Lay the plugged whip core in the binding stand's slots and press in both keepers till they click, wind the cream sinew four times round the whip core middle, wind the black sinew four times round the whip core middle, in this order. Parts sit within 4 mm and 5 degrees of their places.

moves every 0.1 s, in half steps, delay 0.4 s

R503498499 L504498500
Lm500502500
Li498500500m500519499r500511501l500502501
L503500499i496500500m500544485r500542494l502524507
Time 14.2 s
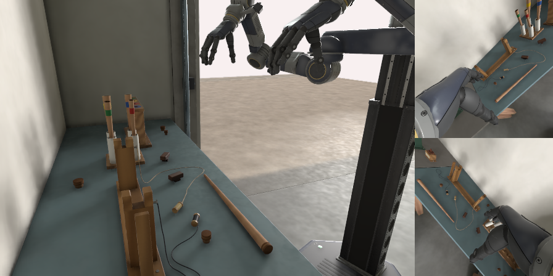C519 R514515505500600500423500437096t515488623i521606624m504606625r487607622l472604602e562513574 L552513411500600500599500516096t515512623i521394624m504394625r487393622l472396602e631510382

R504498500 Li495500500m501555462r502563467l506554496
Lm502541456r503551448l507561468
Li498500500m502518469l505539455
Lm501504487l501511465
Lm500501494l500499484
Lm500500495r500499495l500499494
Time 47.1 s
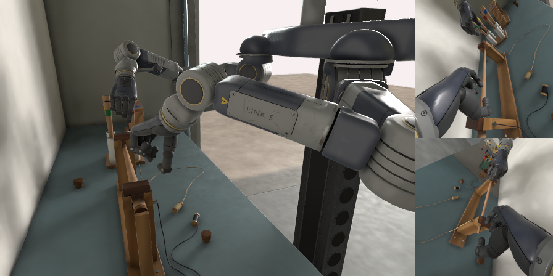C519 R440558462488599493524496403022t517521606i517573608m506543574r490540566l479539560e483535541 L472565389478597498567514427016t517475607i517431608m506457574r490460566l479461560e562533327

R504498540495526511500 L512578557507474497500
R503498537495526509500e546512528 L513578555505476496500
R501498536494524506500e542512523 L516578554505480496500
R501500536493524503500e538512519 L515570549504486498500
R502500534495522501500 L513560541501490498500
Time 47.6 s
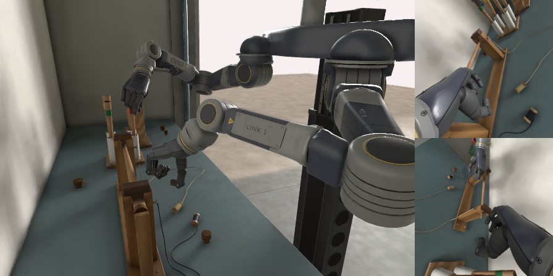C519 R441557478473596493503493400022t517521606i517573608m506543574r490540566l479539560e498541555 L475584404481598498586515451016t517475607i517431608m506457574r490460566l479461560e557541329

R506500529496516500500 L510544530501492498500
R507498523497508498500 L509528520
R506498513498504499500 L506514509500498500500
hold
hold
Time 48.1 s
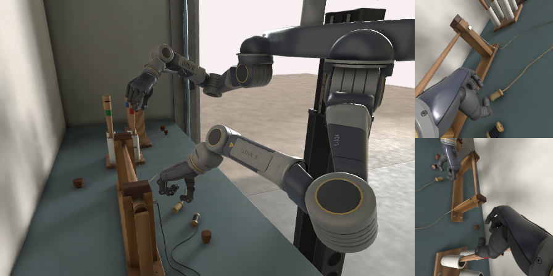C519 R441557488468595494481487403022t517521606i517573608m506543574r490540566l479539560e510545562 L479603417485599499592514464016t517475607i517431608m506457574r490460566l479461560e552560340

hold
hold
hold
L502498497
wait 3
L502512501t500495500i500505500
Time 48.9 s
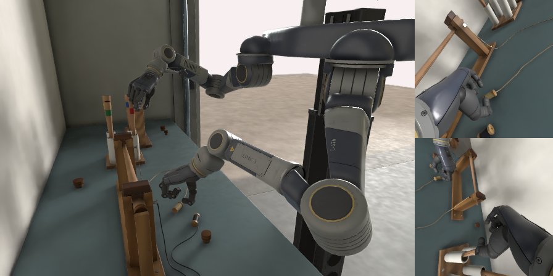C519 R442557490469595493478486403022t517521606i517573608m506543574r490540566l479539560e513546563 L479606419485599499593513466016t517475607i517431608m506457574r490460566l479461560e551564342

L503526502e502506504
L504532500i500505500
L503530499i501505500
L503518499t500499500i500505500
L503506499t500498500i500505500
Lt500497500i500505500
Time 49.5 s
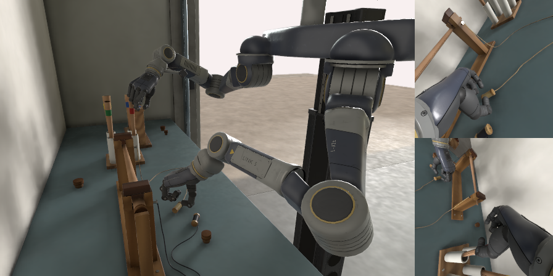C519 R442557490469595493478486403022t517521606i517573608m506543574r490540566l479539560e513546563 L479609419485599499593513466011t517471607i517435608m506457574r490460566l479461560e552565342

Lt501496500i501505500
L501500498t500500499i500502499
Lt501497497i501504496m500500498r500500498l500500498
Lt501493496i502508495m500500497r500500497
Lt501491496m500500497l501500497
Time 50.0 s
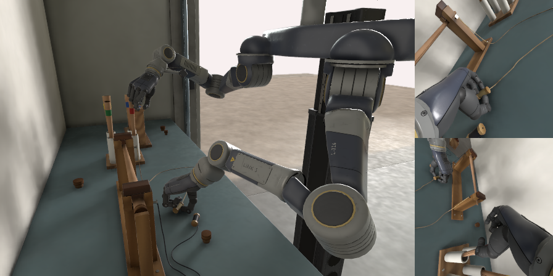C519 R442557490469595493478486403022t517521606i517573608m506543574r490540566l479539560e513546563 L480613419485599499593513466004t517468607i518441608m506457574r490460566l479461560e553566343

L502496501500498500500t500491496i501509496m500500497r500500497l501499497
L502484501501496503500i501509496m500500497r500500497
L502468501503492507500t501492496m500500497r500500497l500500498
L499456502504482512500m500500497r500500497l500500498
R503498499 L495450501505474515500
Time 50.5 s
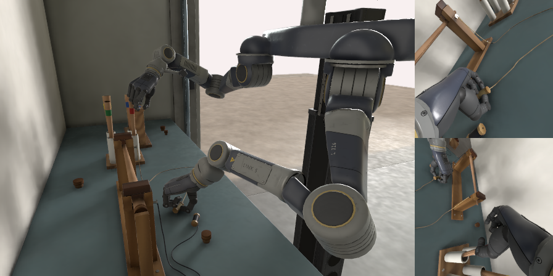C519 R442557490469595493478486403022t517521606i517573608m506543574r490540566l479539560e513546563 L479613419485599499593513466002t518466606i519443607m506457571r490460564l479461557e553566343

L492460505504468516500m500500497r500499497l500499498e495532532
L490476505502466515500
L486488508502466515500i501510495m500500497r500499498l500499498
L484496507502466515500
L475500503500466516500m500499498r499499498
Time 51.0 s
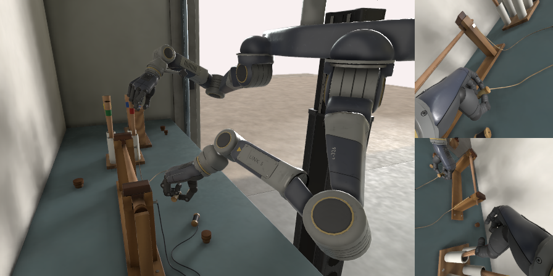C519 R442557490469595493478486403022t517521606i517573608m506543574r490540566l479539560e513546563 L478603419476597499596523482001t518466606i519443608m507457567r490460559l479460554e555571346

L462504498500468516500
L442506488498472518500e467506534
L425506477496478518500e461492521
L411504469497486517500e463484510
L405504463496494514500e466480505
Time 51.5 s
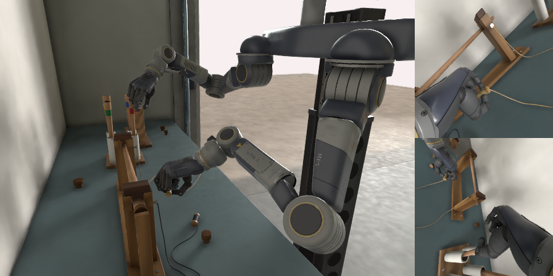C519 R442557490469595493478486403022t517521606i517573608m506543574r490540566l479539560e513546563 L471601421464593491592537513001t518466606i518443608m507456563r490458556l478459552e551580359

L402506461496498514500e466476502
L404506462496498514500e462474505
L411506465e463474508
L423508469e466476510
L442516476503500495500e470478510
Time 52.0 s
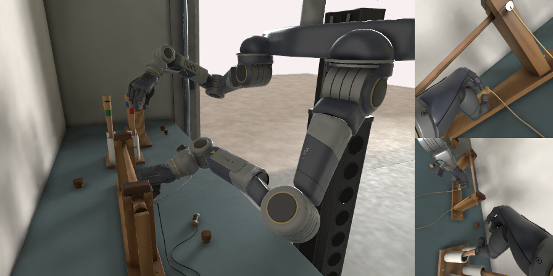C519 R441557490469595494478486403022t517521606i517573608m506543574r490540566l479539560e513546563 L448603413453586482583550525002t518466606i518443608m507456563r490458556l478459551e542579365

L463526484506500487500e475482510
L480526490506500483500
L493522493506500483500
L499512497
L503504499502500497500
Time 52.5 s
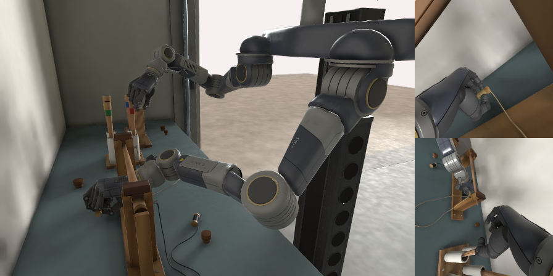C519 R441557490469595493478486403022t517521606i517573608m506543574r490540566l479539560e513546563 L427607405452586481582552526002t518466606i518443608m507456563r490458556l478459551e532572368

hold
hold
L503498499501500503500t501495498i502508496r500499500
L503494499500500504500t500498500i500503499
L503490499498500508500t500501500i500499500r500501500
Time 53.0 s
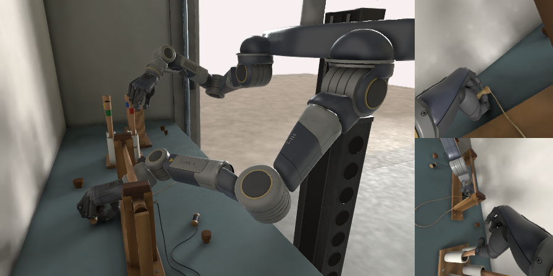C519 R442557490469595493478486403022t517521606i517573608m506543574r490540566l479539560e513546563 L425611405461591484586542528001t518466606i518443608m507456563r490458556l478459551e529570369

L504486498496500510500t500502500i500498500r500501500
L504482498496500514500t500503500i500497499
L506476501496498518500t500504500i500496499
L520470505496496521500t499508501i498491499m500501505r500501504l500501502
L536468510497496520500t500505500i499493500m500502507l500502506e520514491
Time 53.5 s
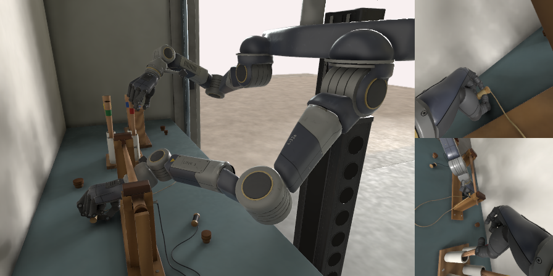C519 R441557490469595493478486403022t517521606i517573608m506543574r490540566l479539560e513546563 L425610405458589483585545527004t518467607i518441609m507456563r490458556l478459552e529570369

L562474517499496509500m500502507r500501507e527518486
L588482525503498495500t500500499m500500506l501500503e535522489
L599488530505500484500m500499505r500500504l501500502e536522491
L600490533508500479500r500500502e528520496
L597486536507500476500r500500502l500500502e520516503
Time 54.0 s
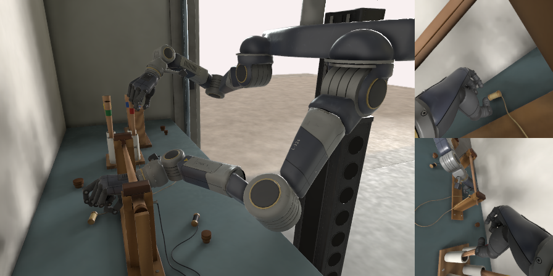C519 R442557490469595493478486403022t517521606i517573608m506543574r490540566l479539560e513546563 L430602406445581479576559528015t517475607i517432608m507457568r490460560l478461555e533574367

L592474533508500475500e507510507
L577450528511502471500l500500501e486494508
L556424523509506470500e460478511
L531404514507506474500e441460513
L507398504506506475500e430444511
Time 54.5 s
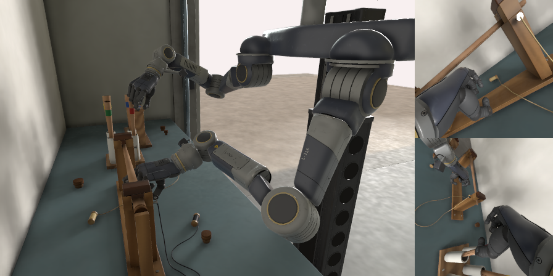C519 R442557490469595493478486403022t517521606i517573608m506543574r490540566l479539560e513546563 L456598415458589484584545531015t517475606i517432608m506457574r490460565l479461559e542579366

L476402493506508475500e431434509
L451414484508510475500e438430506
L429436475509510477500
L410462466507510481500
L402486461504508482500
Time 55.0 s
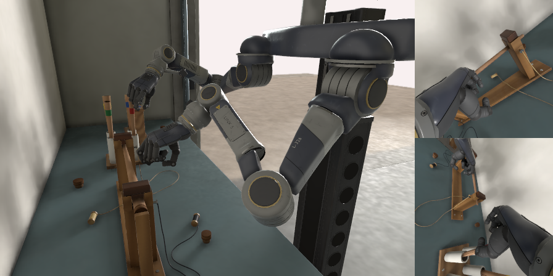C519 R442557490469595493478486403022t517521606i517573608m506543574r490540566l479539560e513546563 L466576419480598493593521530015t517475606i517432608m506457574r490460566l478461559e531572368

L402504461505506484500
L405526463504506486500
L415548467504506486500
L437574473506504487500e487488520
L460594480506502490500e497506517
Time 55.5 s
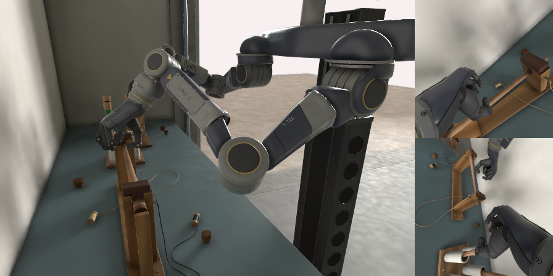C519 R442557490469595494478486403022t517521606i517573608m506543574r490540566l479539560e513546563 L444565412501600500597499523015t517475606i517432608m506457574r490460566l478461559e518555370

L481606489504500493500e506526513
L496608495505500496500
L504602498505500496500
L505586499503500495500
L504564500
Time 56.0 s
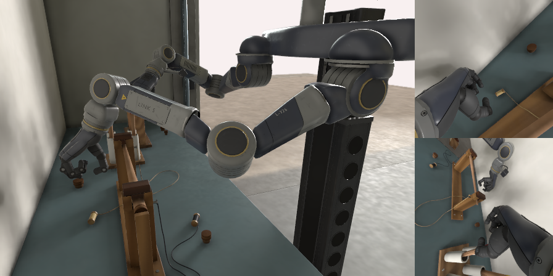C519 R441557490469595493478486403022t517521606i517573608m506543574r490540566l479539560e513546563 L426582406515599505597484518015t517475606i517432608m506457574r490460566l478461559e513550376

L503542499501500498500
L503520499
hold
hold
hold
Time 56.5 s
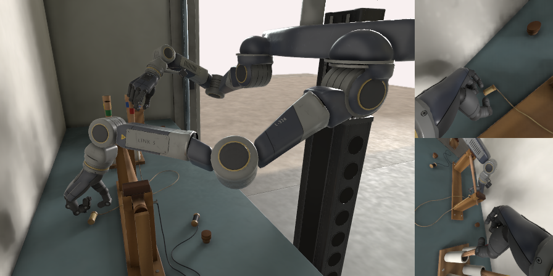C519 R442557490469595493478486403022t517521606i517573608m506543574r490540566l479539560e513546563 L426605406520598508596479517015t517475606i517432608m506457574r490460566l478461559e516558379

L498508503498500499500t500496500i500504500
L493518507497502498500t500495500i500505500
L496524507494504499500i500505500
L498524503494504499500i501505500
L502518501t500498500i501505500
Li501505500
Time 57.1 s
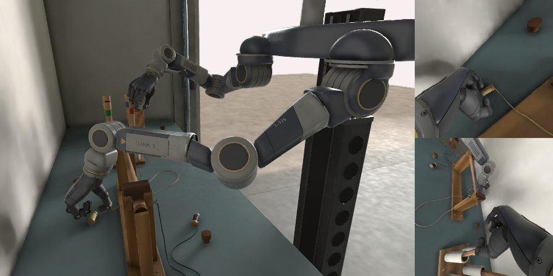C519 R442557490469595493478486403022t517521606i517573608m506543574r490540566l479539560e513546563 L426608406520598508596478517014t517474606i517433608m506457574r490460566l478461559e516558381

L505504499t500497500i500505500
Lt500497500i500505500
Lt500501500i500501500
Lt501497498i501503497m500500499r500500499l501500499
Lt501493497i501506496m500500497r500500497l501500497
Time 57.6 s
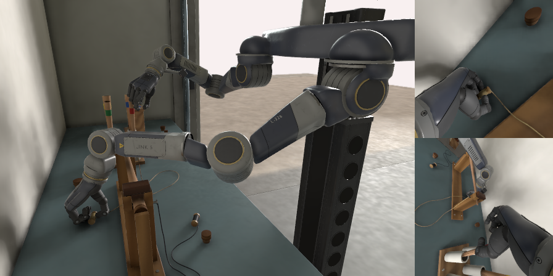C519 R442557490469595493478486403022t517521606i517573608m506543574r490540566l479539560e513546563 L425612407522598504596478516005t517469606i518441608m507457574r490460566l478461559e514557385

Lt501491496i501508496
Lm500500497r500500497l501500497
L505500499t501492496i502510495m500500497r500500497l501500498
L504490498m500500497l500500498
L502474497500498500500m500500497r500500497l500500498
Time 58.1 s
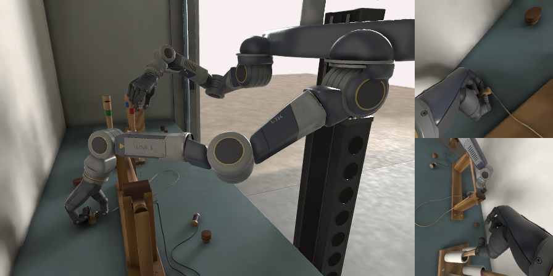C519 R442557490469595493478486403022t517521606i517573608m506543574r490540566l479539560e513546563 L425613407521598504596478516002t518467606i519443607m507457573r490460565l479461558e514557384

L499452497500498504500
L501436498500498504500t500492496m500500497r500499497l500499498
L501416498499496506500
L499398497499496509500m500500497r500499498l500499498e490466482
L501390498498496511500e491462480
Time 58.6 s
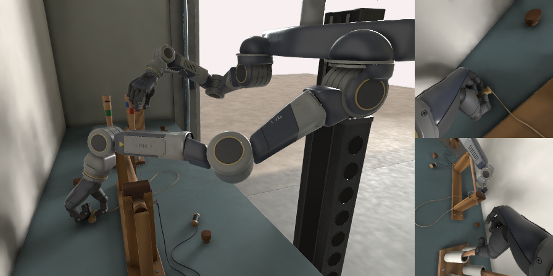C519 R441557490469595493478486403022t517521606i517573608m506543574r490540566l479539560e513546563 L425610407522598504596478516001t518466606i519443608m507456568r490460560l479461554e514557384

L504390500498496511500e488464488
L507390500498496511500m500499499r499499499l500499499e490464489
L512390503499498513500e491466488
L527396510497500517500e499478483
L546406517497500517500r500498499e506490478
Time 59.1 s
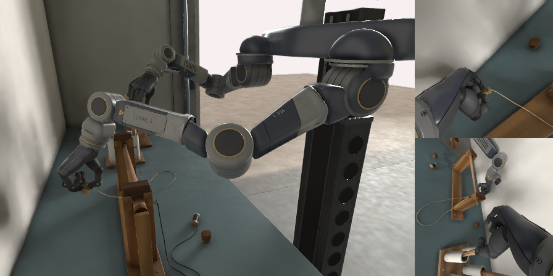C519 R442557490469595493478486403022t517521606i517573608m506543574r490540566l479539560e513546563 L424587407514599503597486519001t518466606i519443608m507456564r490459557l478459552e513551379

L570424524498502518500e512506472
L589444531500504519500
L600468536498508518500
L604484538500508516500
L605500539501508514500e524536484
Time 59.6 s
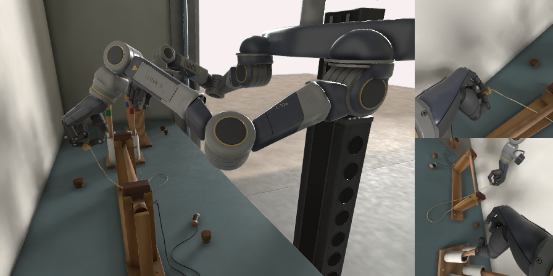C519 R441557490469595493478486403022t517521606i517573608m506543574r490540566l479539560e513546563 L429558409500600501598500521002t518466606i519443608m507455563r490458556l478458551e512544374

L605512539499508513500
L602530537499504513500
L593550531498500515500
L577574524496498514500
L560590518497494512500e554566496
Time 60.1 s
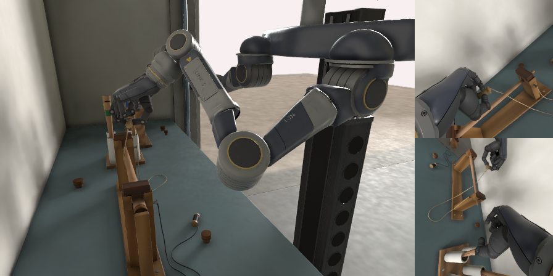C519 R442557490469595493478486403022t517521606i517573608m506543574r490540566l479539560e513546563 L454550419482598501597518516002t518466606i519443608m507455563r490457556l478458551e518553368

L540600508496490510500e559560492
L522606502498488508500e561554493
L507608497496486507500e560548494
L490604489495486509500e554536493
L469594481494486510500e540522492
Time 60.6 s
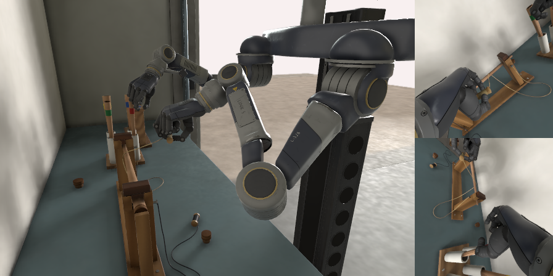C519 R442557490469595493478486403022t517521606i517573608m506543574r490540566l479539560e513546563 L476565426468595498593532516002t518466606i519443608m507455563r490457556l478458551e529569367

L448582473494488513500e523510493
L427558467494492513500e501498494
L411532462495494511500e486488496
L405514460497496512500e473480498
L402506461497498512500e468476499
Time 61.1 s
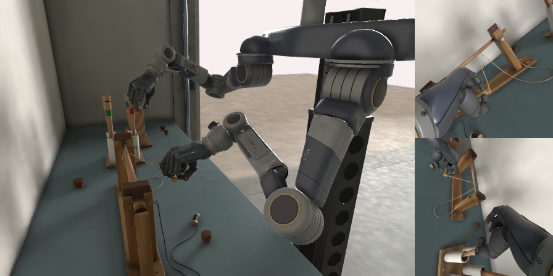C519 R442557490469595493478486403022t517521606i517573608m506543574r490540566l479539560e513546563 L475594424461591490588541526002t518466606i519443608m507455563r490457556l478458551e544580365

L400500460498498511500e463476503
L402500461496498510500e463474508
L411502465e463474510
L424504470501500503500e467476512
L445514478505500496500e472480511
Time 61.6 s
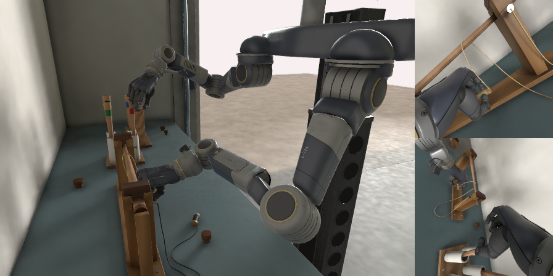C519 R441557490469595493478486403022t517521606i517573608m506543574r490540566l479539560e513546563 L450604414452586483581551528002t518466606i519443608m507455563r490457556l478458551e540577364

L463520487506500487500
L481522493508500484500
L492520498508500484500
L498510499505500489500
hold
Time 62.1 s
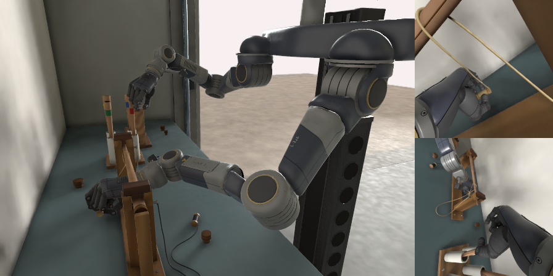C519 R441557490469595494478486403022t517521606i517573608m506543574r490540566l479539560e513546563 L428607405450585482580553529002t518466606i519443608m507455563r490457556l478458551e531571366

L503502499
hold
hold
hold
hold
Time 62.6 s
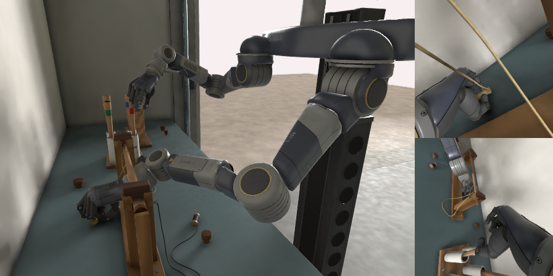C519 R442557490469595493478486403022t517521606i517573608m506543574r490540566l479539560e513546563 L425611405460591486585542531002t517466606i519443608m507455563r490457556l478458551e528568368

hold
hold
hold
hold
hold
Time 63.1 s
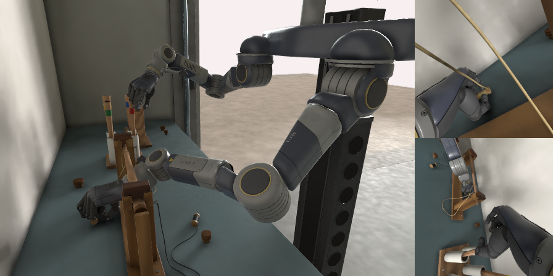C519 R442557490469595493478486403022t517521606i517573608m506543574r490540566l479539560e513546563 L425611405460591486585542531001t517466606i519443608m507455563r490457556l478458551e528568368

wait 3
Lt500493497i502511493
hold
hold
L503498499499500502500t500494498i502509495
L501494498500500504500t500498499i501503498
L503490499498500508500t500501500i500499500
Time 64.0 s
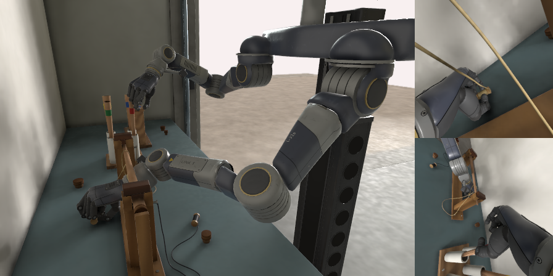C519 R442557490469595493478486403022t517521606i517573608m506543574r490540566l479539560e513546563 L425611405460591486585542531001t517466606i518443608m507455563r490457556l478458551e528568368

L504486498495500511500t500502500i499498500
L504480500496500514500t500504501i499497500
L506476501494498517500t500505501i499496500
L520470503493498519500t500507500i499491500m500501505r500501502l500501501
L539468510493498519500t500504500i499493499m500502507r500502506l501502505e518512490
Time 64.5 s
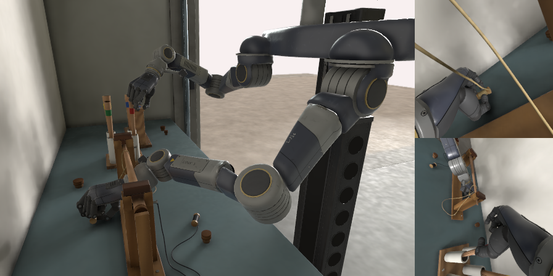C519 R441557490469595493478486403022t517521606i517573608m506543574r490540566l479539560e513546563 L425610405457589485584546530003t517467606i518441609m507455563r490457556l478458551e529569368

L566474519498498508500t500502499m500501507r500502504l500501504e524514487
L588484525501498494500m500500506r500503504l500501503e532520487
L596488531505500484500r500502504l501502503e531522491
L598490534508500479500m499499503e525520497
L597484536507500476500l501501502e516514500
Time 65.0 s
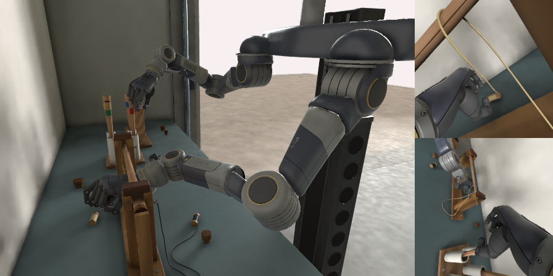C519 R441557490469595493478486403022t517521606i517573608m506543574r490540566l479539560e513546563 L430602406444580479575559528014t517474607i517433608m507457569r490459559l478460554e532572366

L592474533508502475500m500500501r500499502l500500501e507508504
L577450528511504471500l500499501e487494506
L556424523509506470500e466478510
L531406514507508474500l500499501e447460510
L506398506506510475500r500500501l500500501e438446509
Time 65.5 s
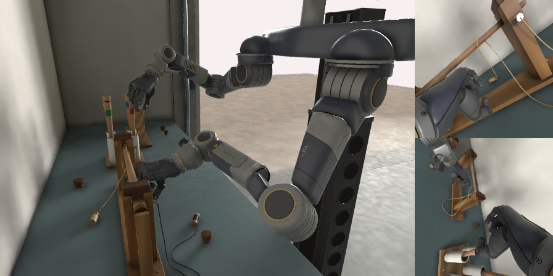C519 R442557490469595493478486403022t517521606i517573608m506543574r490540566l479539560e513546563 L457598416458589485583545532015t517474606i517432608m506456574r490461564l479462558e540577364

L475402494506512475500e438436506
L449412483506514475500e444432503
L428438472507514476500e457438502
L410464466506514478500e467446501
L402486461506512483500e473456507
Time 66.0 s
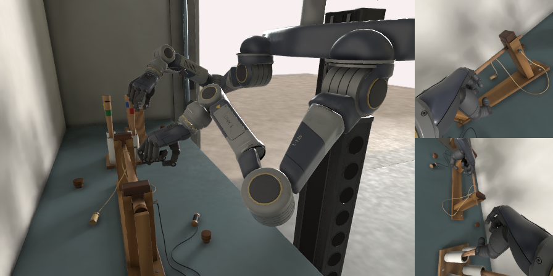C519 R442557490469595493478486403022t517521606i517573608m506543574r490540566l479539560e513546563 L466576420480598493594521528015t517474606i517432608m506457574r490460566l478461559e531570366

L402504461504510486500e474460512
L406528461504510486500e477468519
L416548465505508484500e479474527
L437574473504506486500e485492528
L459594482504504490500e494512525
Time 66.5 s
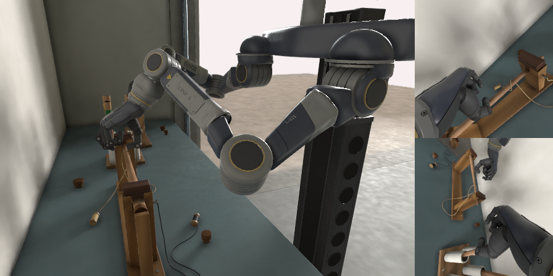C519 R441557490469595494478486403022t517521606i517573608m506543574r490540566l479539560e513546563 L444565412501600500599499517015t517474606i517432608m506457574r490460566l478461559e519553367

L480606490504502493500
L496608495503500495500
L504602498503500495500
L504588500503500495500
L504564500
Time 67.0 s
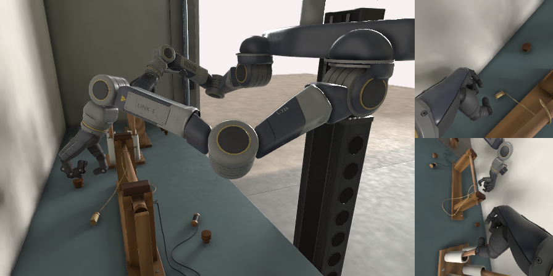C519 R441557490469595493478486403022t517521606i517573608m506543574r490540566l479539560e513546563 L426582406515599504598485510015t517474606i517432608m506457574r490460566l478461559e514548374

L504540500501498498500
L504518498
hold
hold
L504510500497498501500t500496500i500504500
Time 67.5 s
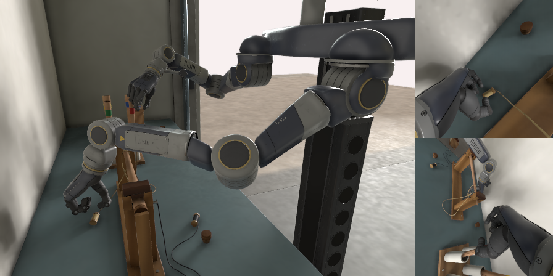C519 R441557490469595493478486403022t517521606i517573608m506543574r490540566l479539560e513546563 L426605406520598507597480509015t517474606i517432608m506457574r490460566l478461559e516557378

L505520503494496499500t500495500i500505500
L503526502493494496500i501505500
L503524499493494496500i501505500
L503514499i500505500
L504504500t500499500i500505500
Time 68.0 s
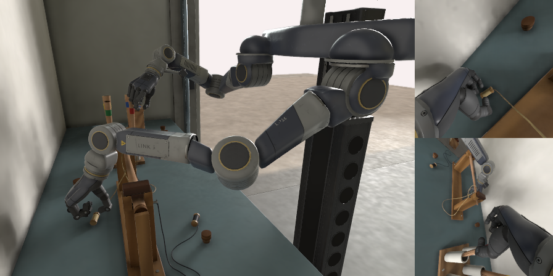C519 R442557490469595493478486403022t517521606i517573608m506543574r490540566l479539560e513546563 L427609406520598506597479511012t517472606i517434608m506457574r490460566l478461559e516558379

L505504499t500497500i500505500
Lt501496500i501505500
Lt500501500i500501500
Lt501497498i501503498m500500499r500500499
Lt501494497i501506496m500500497r500500497l501499498
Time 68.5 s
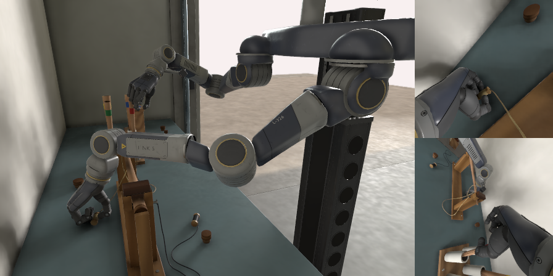C519 R442557490469595493478486403022t517521606i517573608m506543574r490540566l479539560e513546563 L427613406522597503596478515005t517468606i518441608m506457574r490460566l478461559e515558382

Lt501491496i501508496
Lm500500497r500500497l501499497
L504500498t501491497i502509496m500500497r500500497
L504490498m500500497r500500497l500500498
L501474498500498500500m500500497r500500497l500500498
